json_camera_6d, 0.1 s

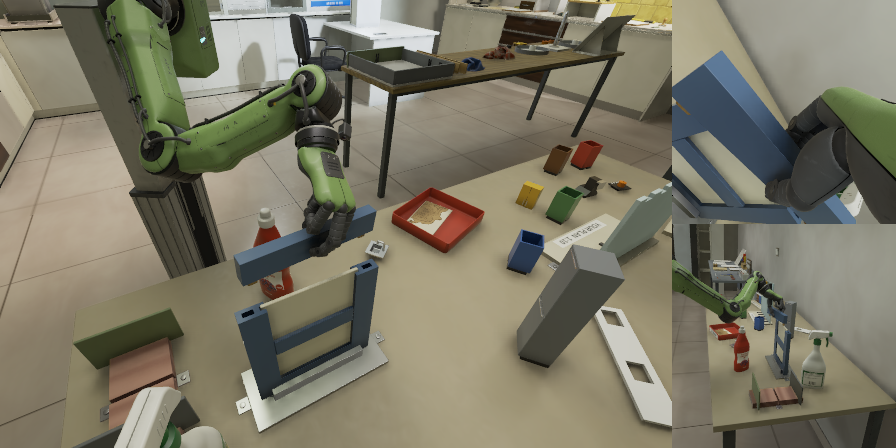R -33 29 490, -37 86 35, 57 51 -64, 17, tips 15 29 125, 24 61 126, 6 62 125, -10 43 55. Base. Camera 1517, 1 -78 -63
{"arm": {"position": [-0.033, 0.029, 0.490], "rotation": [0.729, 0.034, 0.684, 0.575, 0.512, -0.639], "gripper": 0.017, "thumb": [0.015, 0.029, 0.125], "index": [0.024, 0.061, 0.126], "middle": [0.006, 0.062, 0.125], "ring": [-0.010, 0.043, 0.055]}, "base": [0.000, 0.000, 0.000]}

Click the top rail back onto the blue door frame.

{"arm": {"position": [-0.034, 0.053, 0.465], "rotation": [0.791, 0.061, 0.609, 0.494, 0.524, -0.694], "gripper": 0.002, "thumb": [0.017, 0.043, 0.121], "index": [0.022, 0.052, 0.123], "middle": [0.006, 0.058, 0.123], "ring": [-0.010, 0.043, 0.055]}, "base": [0.000, 0.000, 0.000]}
